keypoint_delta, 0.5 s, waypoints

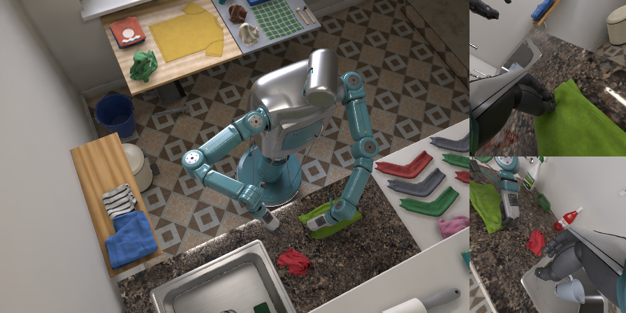R 179 1436 323, 0 100 0, 73 0 -68, 36, tips 15 21 125, 21 72 125, 4 73 125. L 396 1613 355, 0 100 -1, 90 1 43, 0, tips 13 -42 124, 21 -49 125, 4 -51 125. Base. Camera 2539, 3 92 40, 100 -3 0

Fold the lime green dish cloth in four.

R500500500503500496497500502t500500500i500500500m500501500 L523467510491501497483498493t509455470i496531480m501516490 B500500500
